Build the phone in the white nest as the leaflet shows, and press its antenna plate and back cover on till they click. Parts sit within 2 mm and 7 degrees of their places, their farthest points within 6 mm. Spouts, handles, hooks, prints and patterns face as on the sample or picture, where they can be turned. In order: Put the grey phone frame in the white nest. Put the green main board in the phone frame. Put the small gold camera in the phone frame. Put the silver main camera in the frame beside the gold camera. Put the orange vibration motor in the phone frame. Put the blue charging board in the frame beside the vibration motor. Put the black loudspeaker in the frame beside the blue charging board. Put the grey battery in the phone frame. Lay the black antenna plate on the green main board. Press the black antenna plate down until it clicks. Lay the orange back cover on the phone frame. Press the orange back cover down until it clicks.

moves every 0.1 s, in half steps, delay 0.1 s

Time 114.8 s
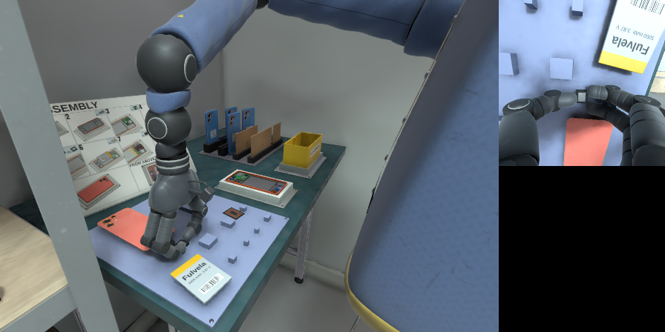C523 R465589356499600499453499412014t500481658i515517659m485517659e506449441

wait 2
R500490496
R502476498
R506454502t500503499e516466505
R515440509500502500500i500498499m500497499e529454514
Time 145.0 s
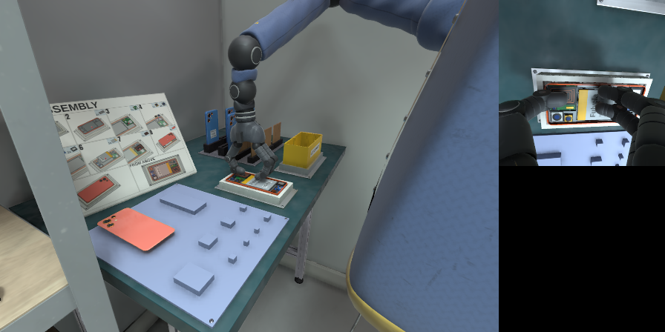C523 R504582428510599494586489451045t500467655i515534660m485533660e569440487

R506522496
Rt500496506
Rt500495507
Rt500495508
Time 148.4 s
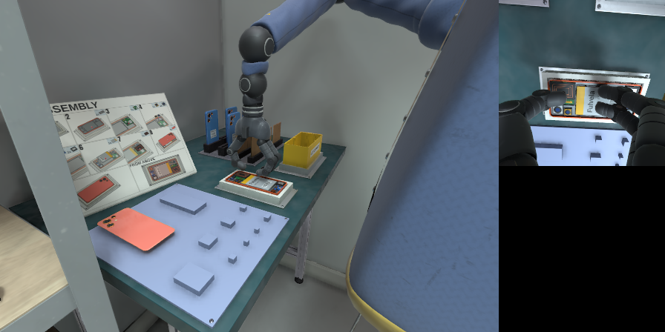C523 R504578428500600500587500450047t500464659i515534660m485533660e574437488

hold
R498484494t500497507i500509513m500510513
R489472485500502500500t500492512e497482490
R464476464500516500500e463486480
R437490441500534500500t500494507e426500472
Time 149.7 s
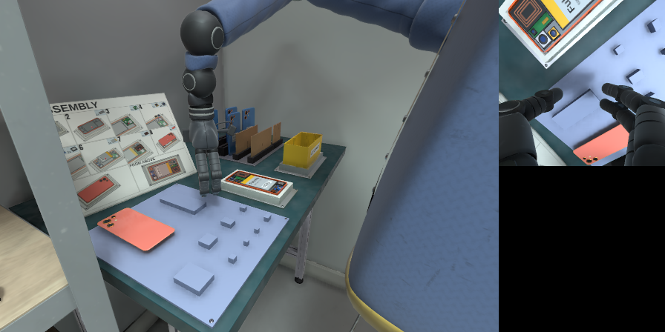C523 R471574398500600500524500403065t500456672i515543673m485543673e536439468

R416498424500566502500
R418498422500562502500e427530444
R418500424500558502500e429526438
R418500424500550502500e432526436
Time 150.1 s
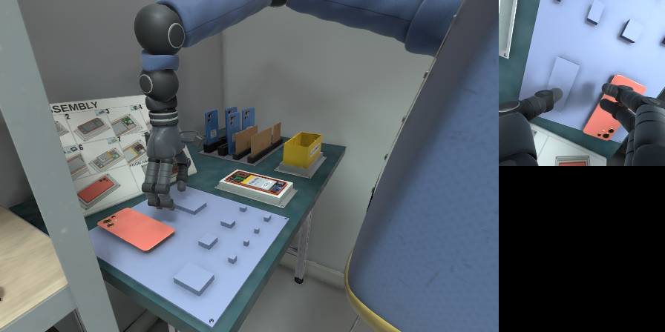C523 R453574382500600500477500403065t500456672i515543673m485543673e519445456

R428504432500538502500e441530441
R441510445500524502500e451528451
R464516468500512502500
R485520487
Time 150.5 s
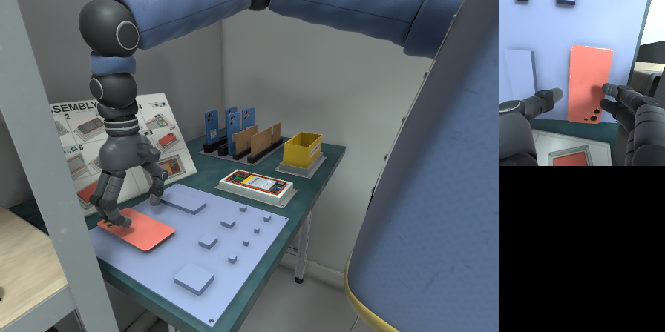C523 R438576369500600500450500414065t500456672i515543673m485543673e506450443

hold
R502502500
hold
hold
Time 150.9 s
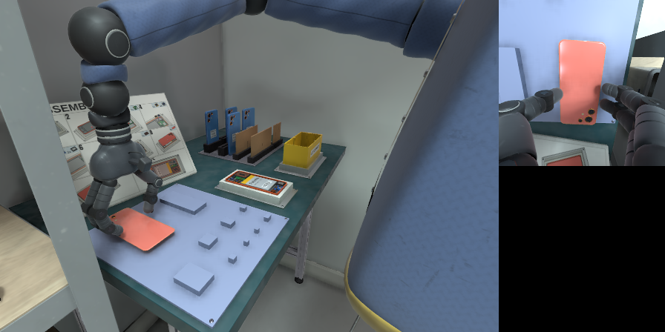C523 R435579367500600500448500415065t500456672i515543673m485543673e504453441

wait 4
R502498498
hold
hold
hold
R502510500
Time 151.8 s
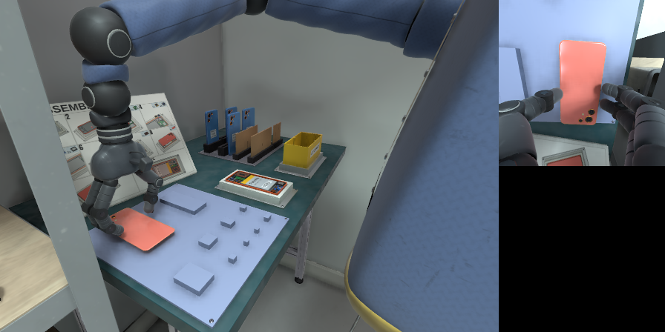C523 R436579367499600500448500414065t500456672i515543673m485543673e504453441

R504522500498500500500
R504524500
R502516500
R502508498500500502500
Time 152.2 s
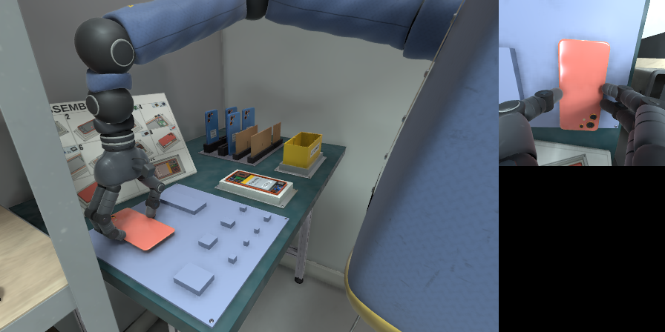C523 R436583368499600499448499414065t500456671i515543673m485543673e504456442

Rm500499500
hold
hold
Rt500504494i500495493m500495493
Rt500505498i500496499m500496499
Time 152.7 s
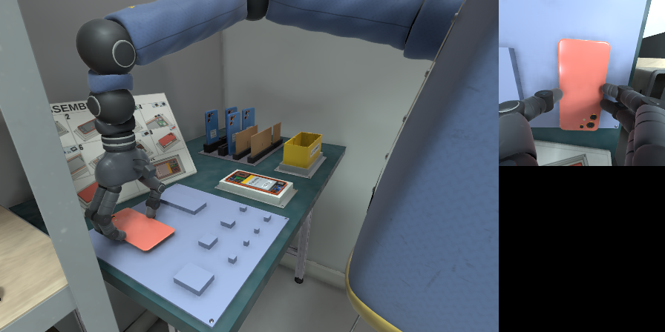C523 R436583368499600499448499414065t500456671i515543673m485543673e504456443

R500504496t500510498i500493500m500493500
Rt500513497i500490500m500491500
Ri500490498m500490498
hold
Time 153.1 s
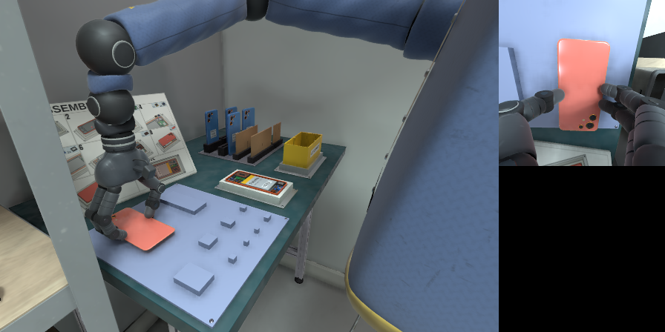C523 R436583368499600499448499414059t500459669i515541672m485541672e504456442

hold
R502492498
R504480500
R523468513
R548464529e540472540
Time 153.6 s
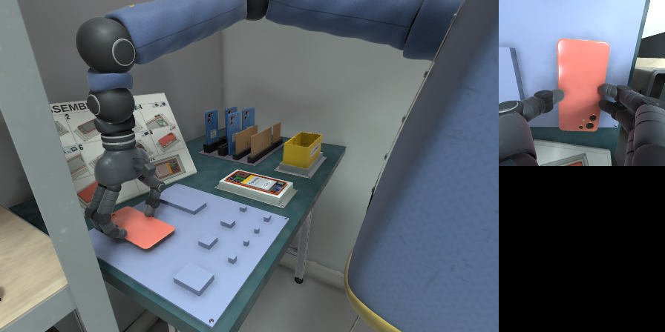C523 R436581368499600499448498414059t500459668i515541671m485541671e505455443

R571474550e555476557
R585488562e568486572
R594498567500498498500e574496578
R594500567e576496574
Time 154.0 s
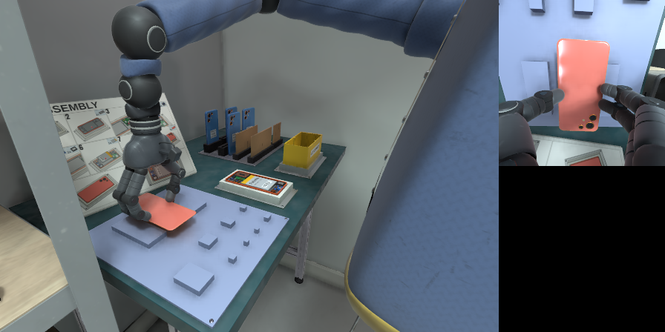C523 R449577377498600499448498414059t500459668i515541671m485541671e516450455

R594498565e580496572
R594496563e584498570
R592498565500498498500e588496565
R592498565e591496561
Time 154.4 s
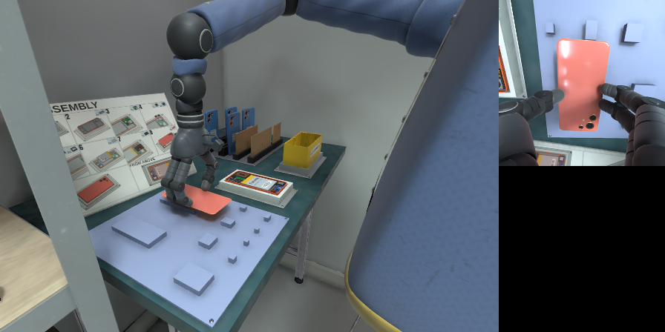C523 R469577392498600499449498414059t500459668i515541671m485541671e533449470

R592498565e595498559
R592498565e601502557
R592496565e605502552
R589498561502498498500e607500550
